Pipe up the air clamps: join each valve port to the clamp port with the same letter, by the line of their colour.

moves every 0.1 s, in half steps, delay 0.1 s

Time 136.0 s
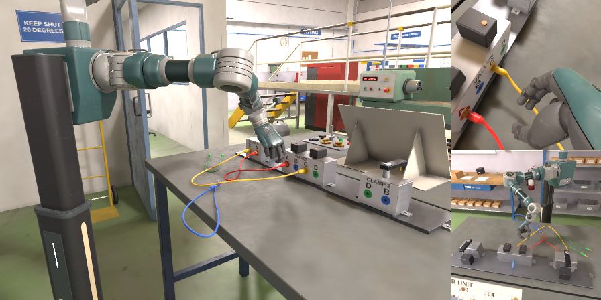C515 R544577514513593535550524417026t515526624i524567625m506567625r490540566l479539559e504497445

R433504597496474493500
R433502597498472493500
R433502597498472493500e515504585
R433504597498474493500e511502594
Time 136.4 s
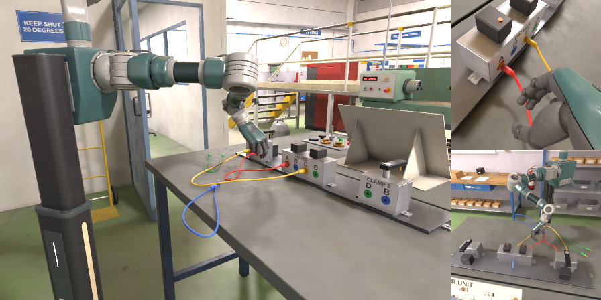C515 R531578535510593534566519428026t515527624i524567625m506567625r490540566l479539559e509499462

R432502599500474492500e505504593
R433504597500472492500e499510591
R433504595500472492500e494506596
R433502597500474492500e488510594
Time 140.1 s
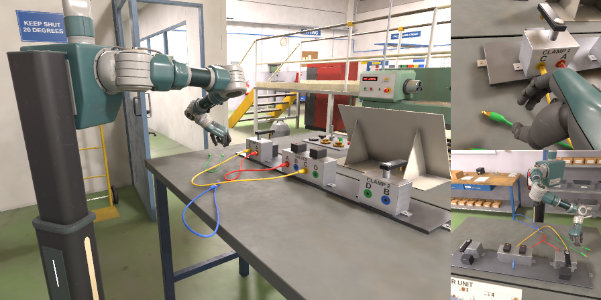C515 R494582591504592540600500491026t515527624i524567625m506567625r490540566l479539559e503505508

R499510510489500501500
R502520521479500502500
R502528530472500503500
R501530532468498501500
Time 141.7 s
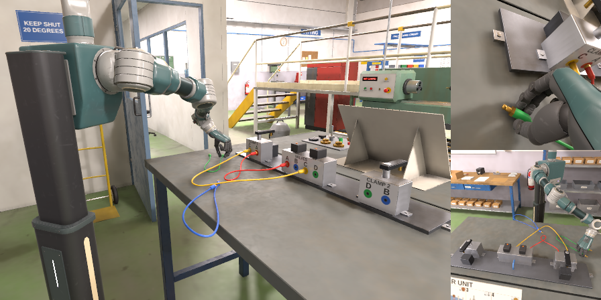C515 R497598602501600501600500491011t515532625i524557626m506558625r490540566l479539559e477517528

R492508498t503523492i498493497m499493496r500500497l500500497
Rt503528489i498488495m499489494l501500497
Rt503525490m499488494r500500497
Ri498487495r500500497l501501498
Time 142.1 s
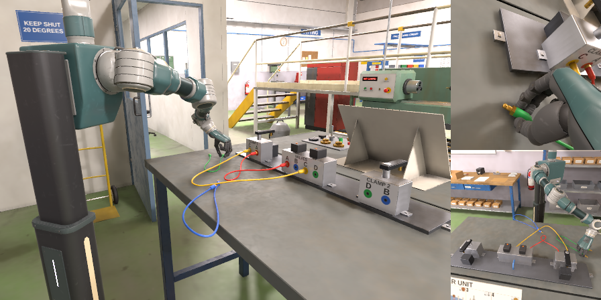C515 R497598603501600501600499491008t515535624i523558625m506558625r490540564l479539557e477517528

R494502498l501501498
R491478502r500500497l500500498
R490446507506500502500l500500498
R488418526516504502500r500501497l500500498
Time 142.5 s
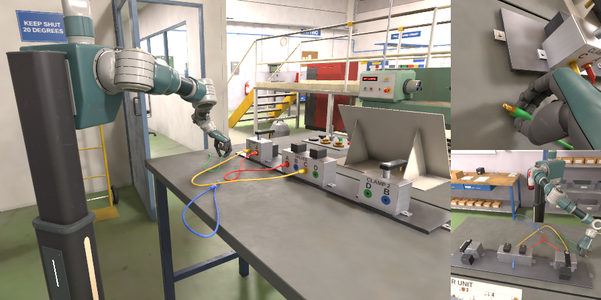C515 R496597603500600501600500491008t515535624i524558625m506558624r490540561l479540555e477516528

R482410543524508505500
R474406555527512506500r500501498l500501498
R473404553531512509500
R484400527533512509500r499501499
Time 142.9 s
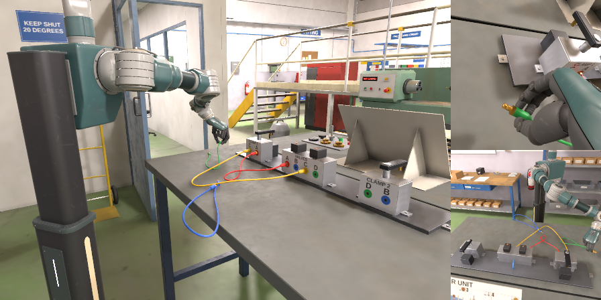C515 R493580612498599515599504486008t515535624i524558625m506558624r490541558l479540552e480507529

R500398492534512512500
R512400458533512516500
R521406435531512517500r500501499l500501499
R524410422529512516500
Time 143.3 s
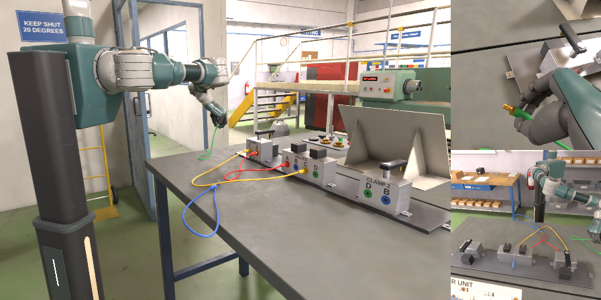C515 R492560613493592538597516480008t515535624i524558625m506558624r490542557l478541551e492497521

R525416418527512514500
R527426412523512513500
R533438407520514512500
R538452403516514509500
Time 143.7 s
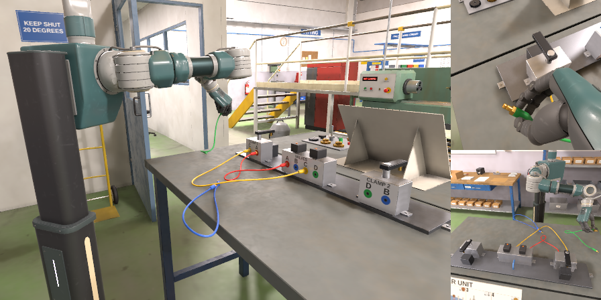C515 R498543597488581557592530476008t515535624i524558625m506558624r490543556l478542550e510490500

R541462399513512506500
R544474396509512505500
R546482397507510504500
R548490397504510501500
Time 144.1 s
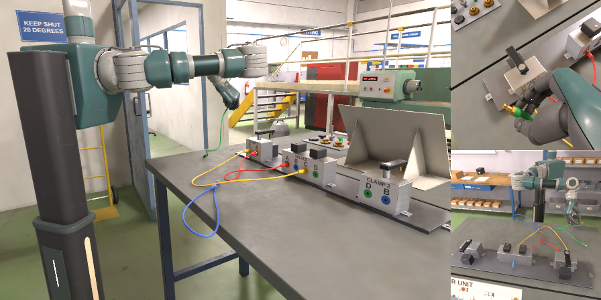C515 R508534574490574567588538471008t515535624i524558625m506558625r490543556l478542550e520490472

R548494395502510501500
R548496395502510501500
R548496395502510501500
R548496397502510501500
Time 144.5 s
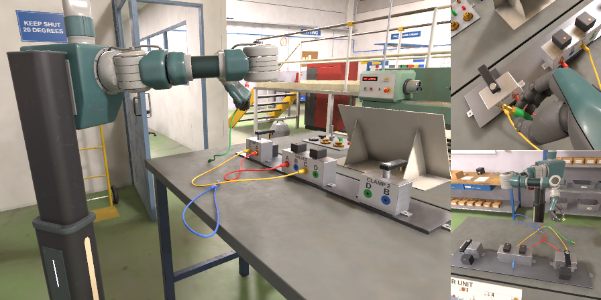C515 R517533556494572569585540466008t515535624i524558625m506558624r490543556l478542550e522492454

R548496397502510501500
R548496397502510501500
R550496396502510501500
R550496398502510499500e452522391
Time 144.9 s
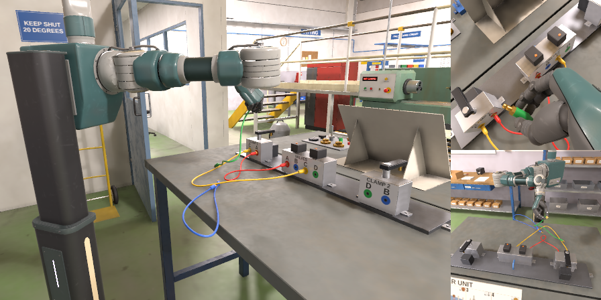C515 R527533534498571570582541461008t515535624i524558625m506558625r490543556l478542550e518495430

R548498397502510499500
R548498397502510501500
R548500395500510500500
R548500395500510500500
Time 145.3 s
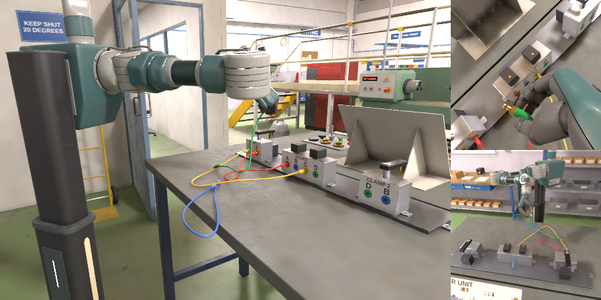C515 R538532513503570572579542456008t515535624i524558625m506558625r490543556l478542550e508499409

R548502397500510500500e438520433
R550500398501510498500e436522438
R550502398499510498500e440520448
R550502398498512499500
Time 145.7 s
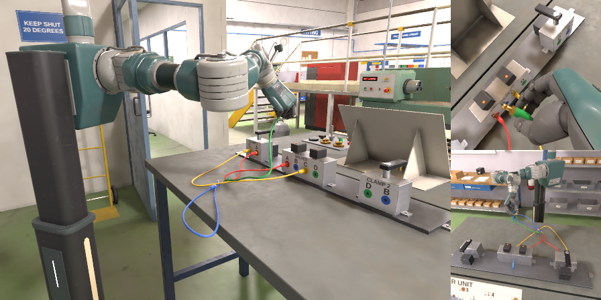C515 R548533492508569572576542451008t515535624i524558625m506558625r490543556l478542550e495503394

R549502400498512499500
R549504400498510499500
R549506400498510499500e458510471
R549508400497510497500e466512480
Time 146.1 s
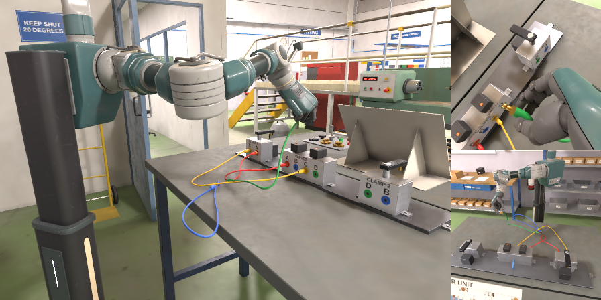C515 R559534470513570570572542445008t515535624i524558625m506558625r490543556l478542550e484504386

R549508402495510496500e471510484
R549512402490510497500t502524490i497486494r500501500e480498488
R549516402490508497500e486498492
R548518404488508497500e493498496
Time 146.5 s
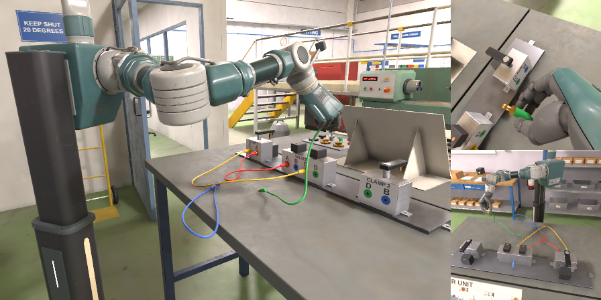C515 R571537446519573566569538438008t515535624i524557625m506558625r490543556l478542550e477506381

R546520403487510496500e498500499
R546520405485510496500
R546522405485508496500
R548522405485508496500
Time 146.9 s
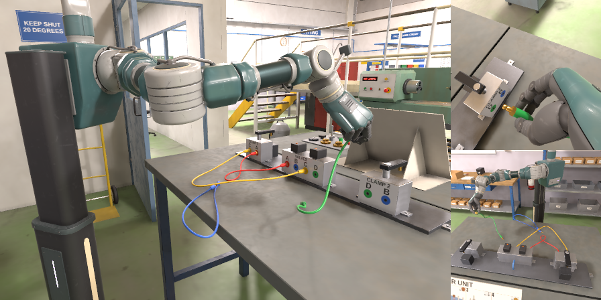C515 R581541425524577558566531432008t514535624i523557625m506558625r490543556l478542550e476505381

R545522409485510496500e516502509
R539518422487508496500e518508511
R530514440488506497500
R518508468
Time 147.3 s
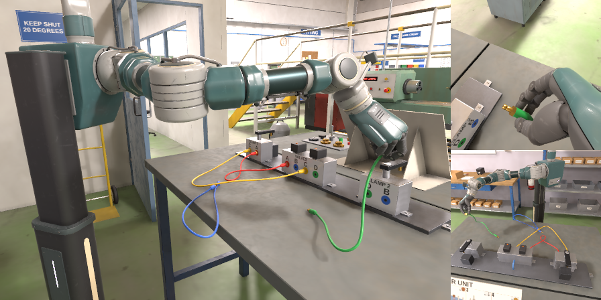C515 R589545408528582550563523426008t514535624i523557625m506558625r490543556l478542550e478505382

hold
hold
hold
hold
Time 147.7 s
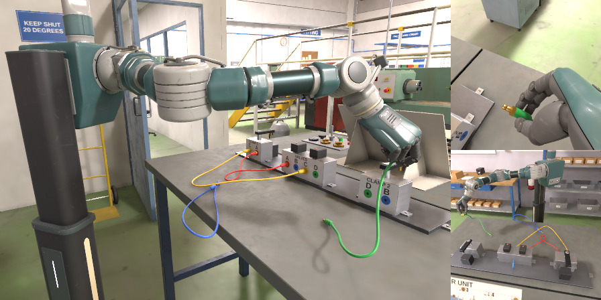C515 R591547403530583548563521425008t514535624i523557625m506558625r490543556l478542550e479505382

hold
R498498506
hold
R500498506
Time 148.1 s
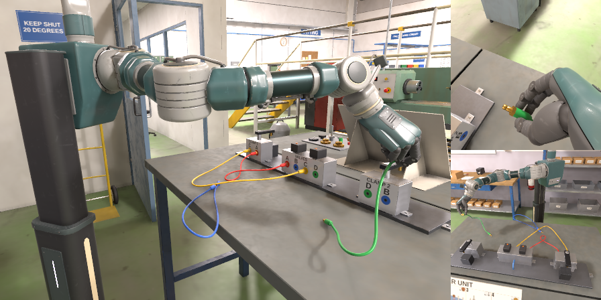C515 R591547403530583547563521425008t514535624i523557625m506558625r490543556l478542550e479505382

hold
hold
R497498503
R489500516499502502500
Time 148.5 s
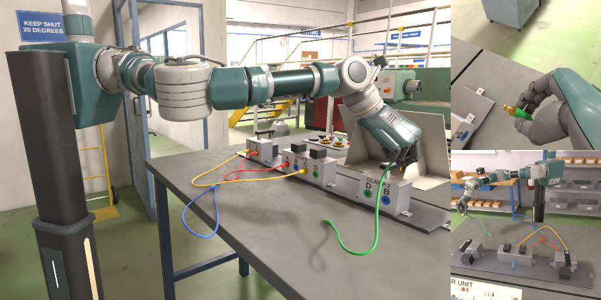C515 R592547404530583547563521425008t514535624i523557625m506558625r490543556l478542550e479505383

R478504542499504502500t504524491m500487494
R464510569497506503500
R455512587496508505500e502498501
R452518596496508505500e514504508
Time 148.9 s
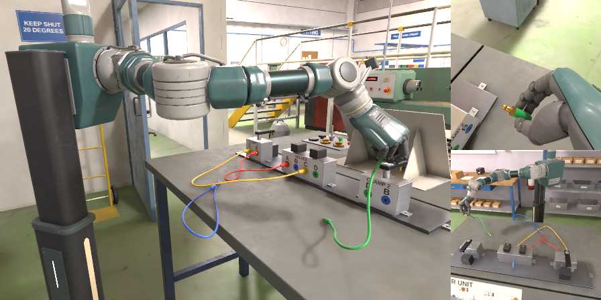C515 R588548411530584546560521423008t515534624i523557625m507558625r490543556l478542550e478503382

R456524598496510505500e521502512
R468538591496510505500e537502523
R485558581496510507500e551502533
R506576566496510507500e559506542
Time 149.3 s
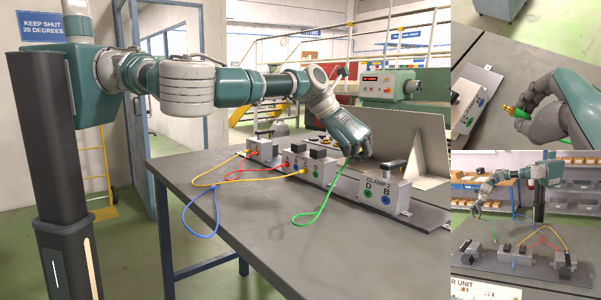C515 R580553429531586541554520418008t515534624i523557625m507558625r490543556l478542550e482504384

R524586548494510507500e563508549
R534590533496508507500e560512552
R537586525498506506500
R535580522500504506500t504525490i498488495
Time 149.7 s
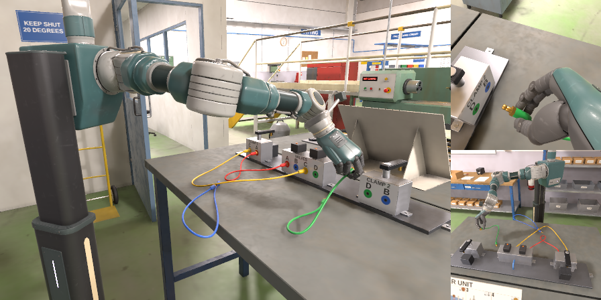C515 R584570439529589536547519414008t515534624i523557625m507558625r490543556l478542550e494505393

R533572522502504507500e549504555
R530562519504502507500
R525548515507502506500
R516532509505500504500
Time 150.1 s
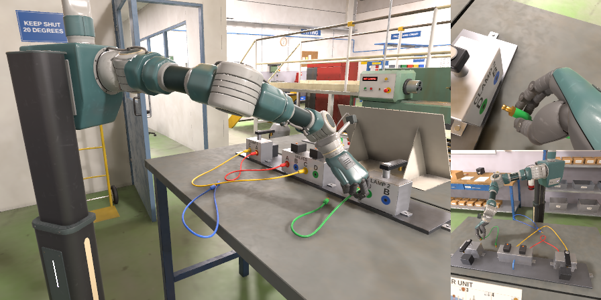C515 R591586444526589537544523413008t515534624i524557625m507558625r490543556l478542550e503506404

R507512504
hold
hold
hold
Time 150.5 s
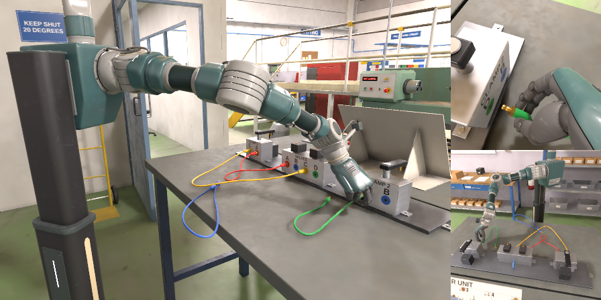C515 R594590445525589539544525414008t515534624i524557625m507558625r490543556l478542550e506506408

hold
hold
R494498498
hold
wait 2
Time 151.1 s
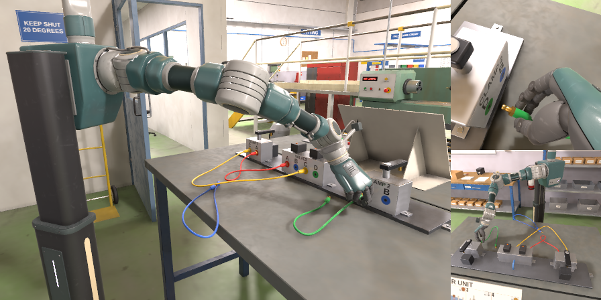C515 R593590444525589539544525414008t515534624i524557625m507558625r490543556l478542550e506506407

R506508510
R513516518e531480544
R517512521502500501500e532478547
R510506515t505525490m498487493e523482536
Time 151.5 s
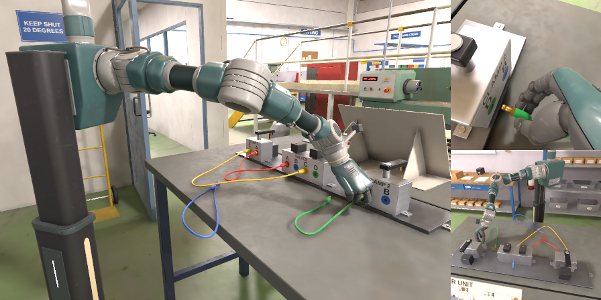C515 R595592446525589539544525414008t515534624i524557625m507558625r490543556l478542550e509504411

R507500510
R505498505
R503498505500500500500
R503498505
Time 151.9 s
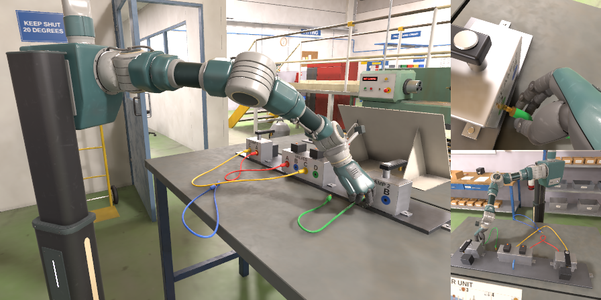C515 R597593448524589539544526414008t515534624i524557625m505557624r490543556l478542550e512502415

hold
hold
hold
R490496499e502490501
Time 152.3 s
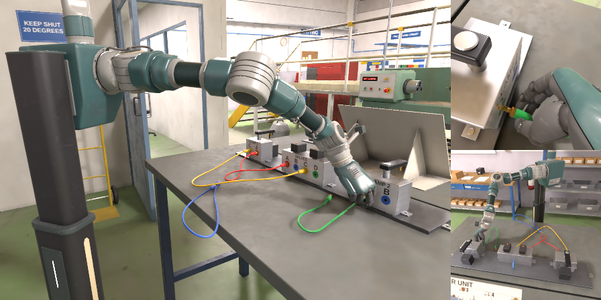C515 R598593448524589539543526414008t514534624i524556624m505557624r490543556l478542550e512502416

R479496494e493488488
R472494488500498500500
R473492486
R480492488
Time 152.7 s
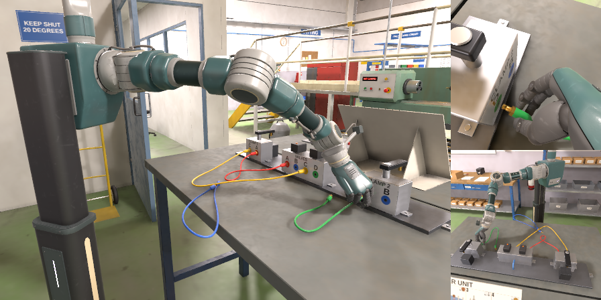C515 R594592447524589539544526414008t516534624i524557625m505557624r490543556l478542550e509500412

hold
hold
hold
R509498511
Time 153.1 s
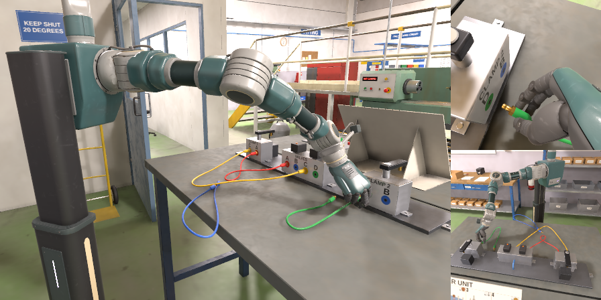C515 R593592445524589539544526414008t516534624i524557625m505556624r490543556l478542550e509500410

R522498519m501489494e527490543
R524498519e527488545
R515498513e519490535
R507496506500500500500t503526489m498490495
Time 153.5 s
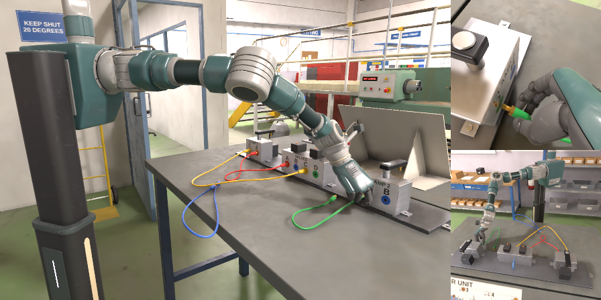C515 R597592448524589539544526414008t517534624i524557625m507557624r490543556l478542550e512499416

R499498504
hold
hold
R502496501493494510500
